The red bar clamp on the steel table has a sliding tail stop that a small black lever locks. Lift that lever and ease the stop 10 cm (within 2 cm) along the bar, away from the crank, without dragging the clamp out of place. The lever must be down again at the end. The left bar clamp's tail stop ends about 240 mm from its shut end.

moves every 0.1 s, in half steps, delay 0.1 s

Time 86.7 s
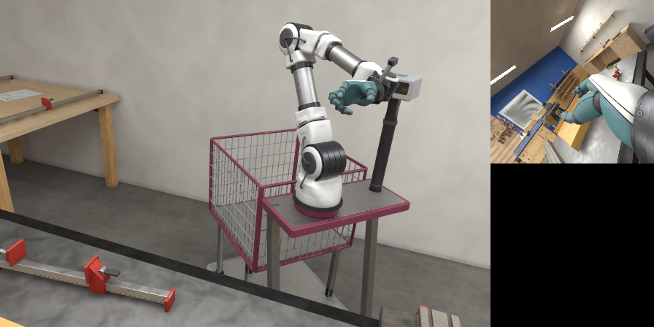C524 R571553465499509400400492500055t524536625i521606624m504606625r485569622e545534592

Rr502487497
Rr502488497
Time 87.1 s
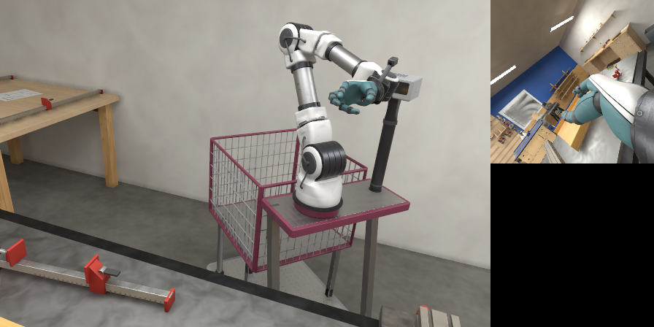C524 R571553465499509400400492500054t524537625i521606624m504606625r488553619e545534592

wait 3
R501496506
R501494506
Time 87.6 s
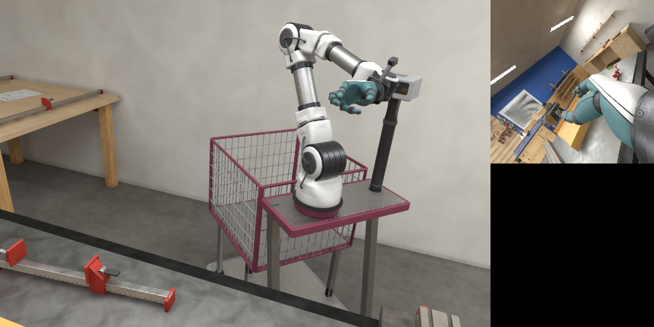C524 R571553465499509400400492500054t524537625i521606624m504606625r488550618e545534592

hold
hold
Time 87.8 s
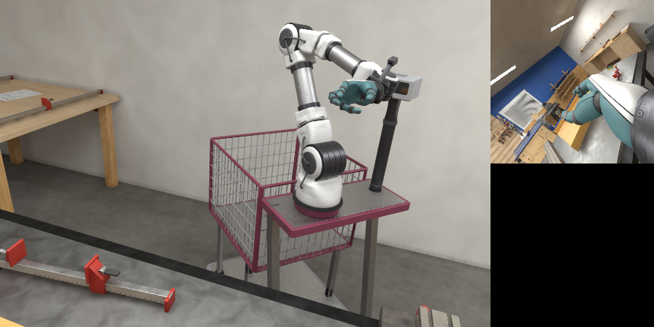C524 R571553466499509400400492500054t524537625i521606624m504606625r488550618e545534593

R502498504
R501498502
R496500495504502500500
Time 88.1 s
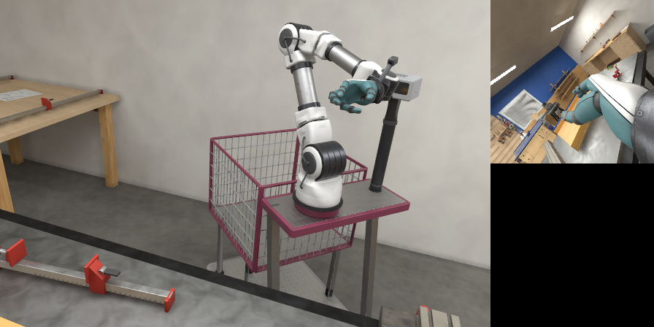C524 R571553466499509400400492500054t524537625i521606624m504606625r488550618e545534593

R490504487510506502500
R476510471520512506500
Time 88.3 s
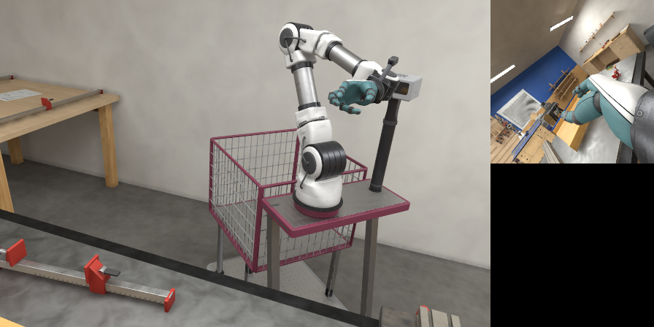C524 R570553465498511401400492501054t524537625i521606624m504606625r488550618e545534592

R462518454530518508500
R443526442536522512500
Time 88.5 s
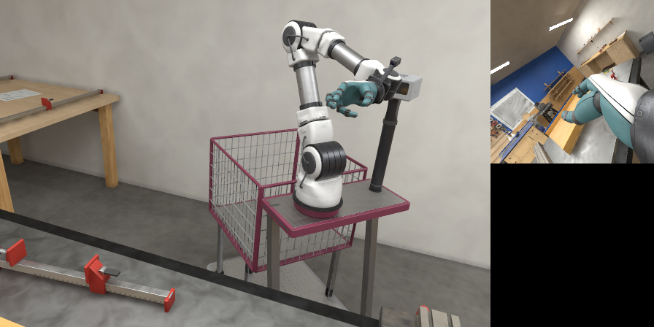C524 R567555461492520402401489506054t524537625i521606624m504606625r488550618e548532589

R431528444534520513500
R417532447535520515500
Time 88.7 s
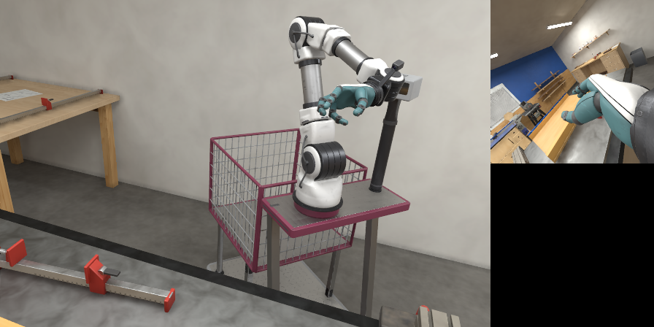C524 R560559454483533407402483512054t524537625i521606624m504606625r488550618e552527583

R407534454534518517500
R398536463533516520500
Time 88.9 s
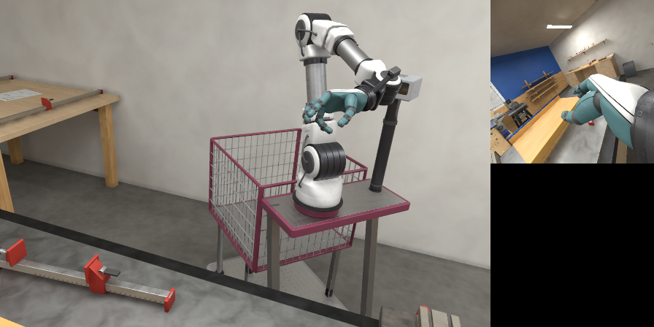C524 R550563448475543413404476516054t524537625i521606624m504606625r488550618e556524577

R390538471531514521500
R391538481531512521500
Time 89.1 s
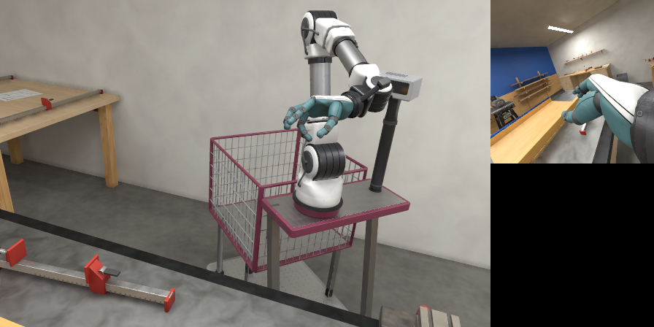C524 R538568444467552421407467518054t524537625i521606624m504606625r488550618e560522571

R389542488532510523500
R393542496533506525500
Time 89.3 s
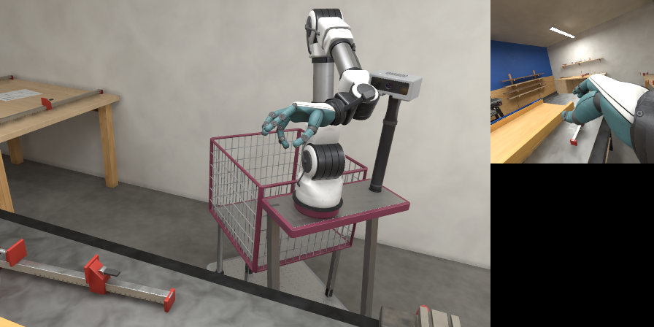C524 R526573442459558429411458517054t524537625i521606624m504606625r488550618e562520565

R391546501533502525500
R393548506533498525500
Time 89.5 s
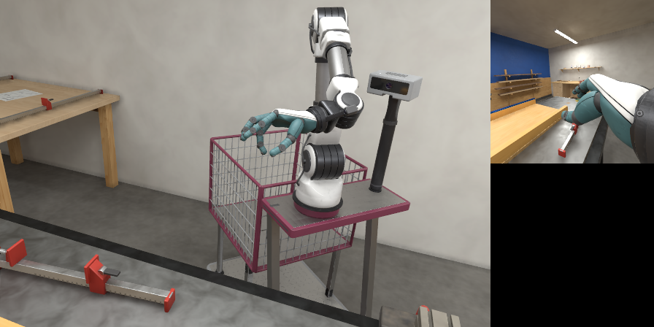C524 R513578442453563438415448512054t524537625i521606624m504606625r488550618e565519559

R399550510535496524500
R407552509535492524500
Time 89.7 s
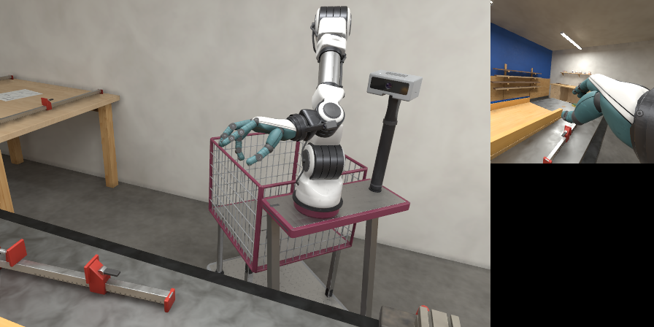C524 R502584443448566446420440504054t524537625i521606624m504606625r488550618e566518553

R413554506534488522500
R418556504533484520500
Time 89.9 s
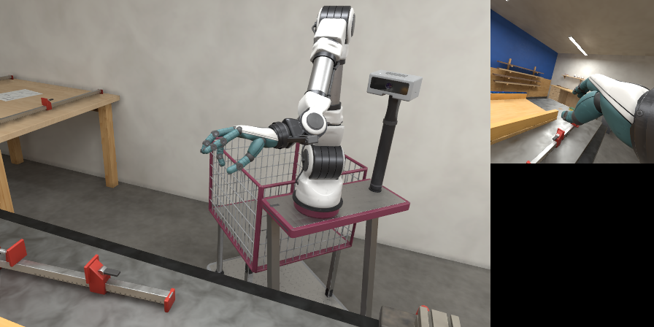C524 R491590443444568453426433493054t524537625i521606624m504606625r488550618e567517546

R424556501533480520500
R427556498532476518500
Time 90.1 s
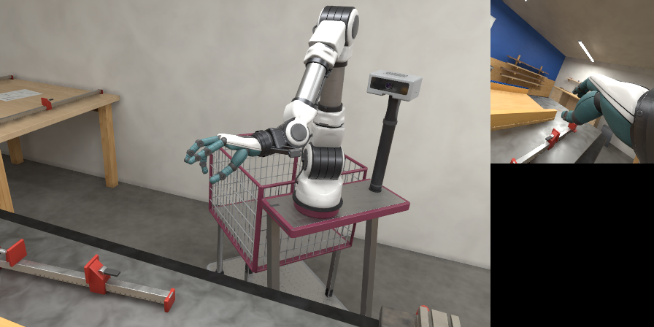C524 R482596444441569458432430479054t524537625i521606624m504606625r488550618e566517538

R431556492532474516500
R432558489529472515500
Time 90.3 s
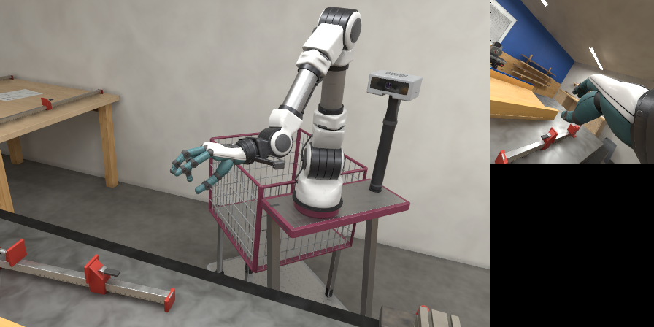C524 R474603443441570461439429465054t524537625i521606624m504606625r488550618e565518528

R432558485524470515500
R428558482523468516500
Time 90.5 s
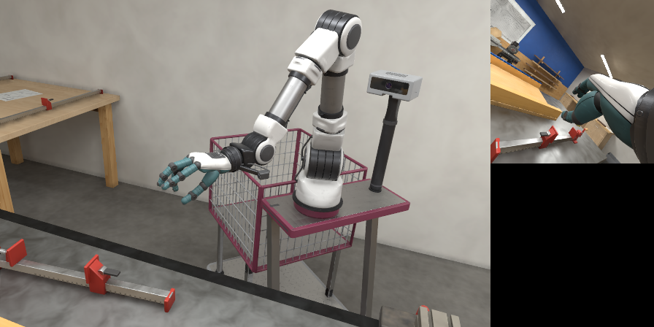C524 R467609441440571462448430451054t524537625i521606624m504606625r488550618e562520517

R427556478522468519500
R421556481520466520500
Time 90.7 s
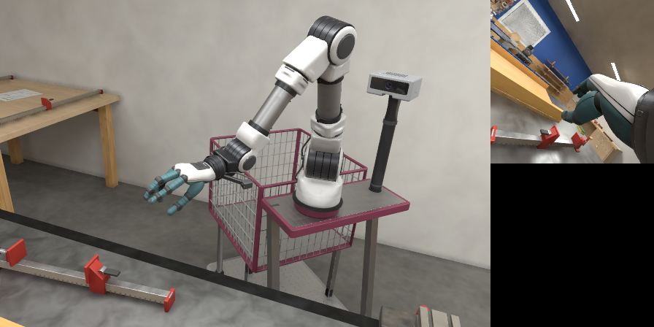C524 R458616439440571461459432439054t524537625i521606624m504606625r488550618e556524506

R417556482517466519500
R418552484513468518500
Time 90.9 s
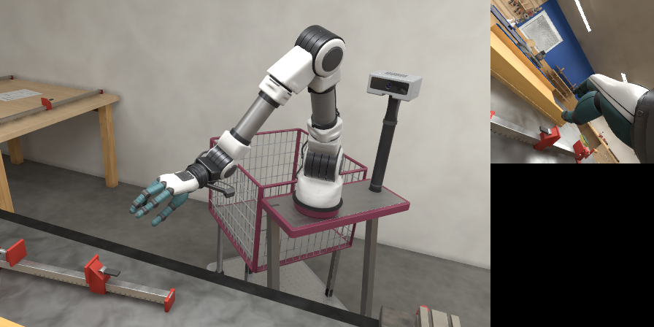C524 R450622436440569459472434430054t524537625i521606624m504606625r488550618e548530496

R424546488509472520500
R445530494507482515500
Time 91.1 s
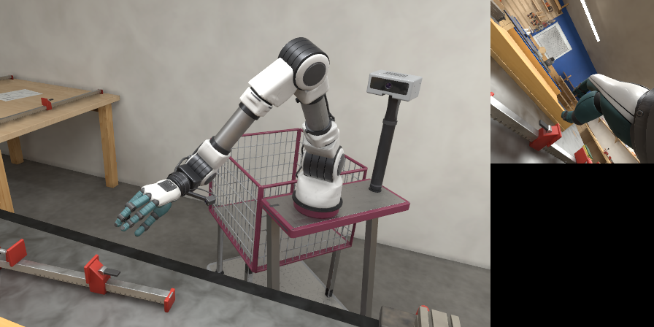C524 R441628434441567456485436424054t524537625i521606624m504606625r488550618e538537489

R466518498504490509500e465536472
R485504500501494506500
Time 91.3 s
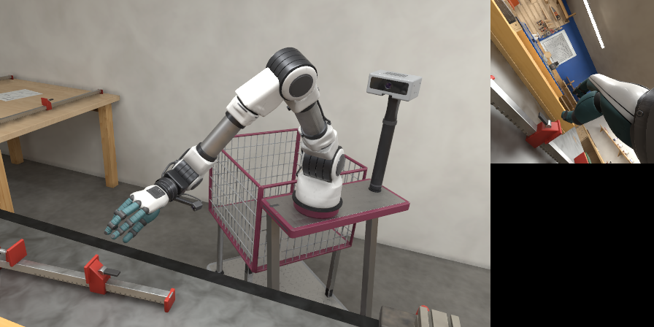C524 R435632433440565454492438422054t524537625i521606624m504606625r488550618e530543485

R496498502499498503500
hold
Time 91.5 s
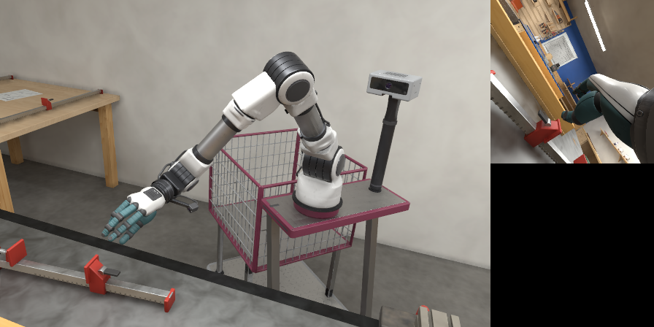C524 R434632433440564453495438422054t524537625i521606624m504606625r488550618e529545483

hold
hold
R502496504
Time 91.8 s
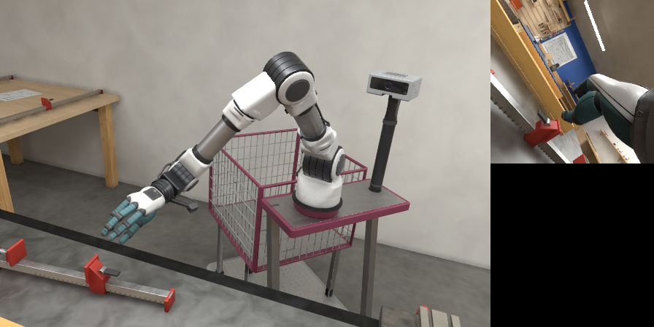C524 R434632433440564453495438422054t524537625i521606624m504606625r488550618e528545483

hold
hold
R501496502
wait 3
R503506501501500502500
R503518501502500504500
